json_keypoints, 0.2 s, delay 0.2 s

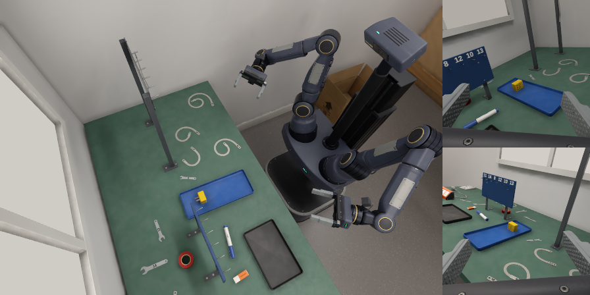R 365 -309 238, 77 63 -7, 63 -74 24, 110. L 419 281 238, 72 -70 -7, -68 -67 -30, 110. Base. Camera 853 387 1144, -23 -45 -86, -89 45 0
{"right": {"points": [272.2, -385.4, 246.5, 323.9, -261.4, 222.1, 405.6, -357.4, 253.9]}, "left": {"points": [333.5, 364.3, 246.0, 375.1, 237.4, 218.0, 463.5, 324.3, 257.1]}, "base": [0.0, 0.0, 0.000]}

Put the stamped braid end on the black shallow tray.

{"right": {"points": [272.9, -385.3, 251.1, 324.5, -261.3, 226.8, 406.2, -357.3, 258.6]}, "left": {"points": [333.2, 364.7, 250.5, 374.8, 237.7, 222.5, 463.2, 324.7, 261.7]}}
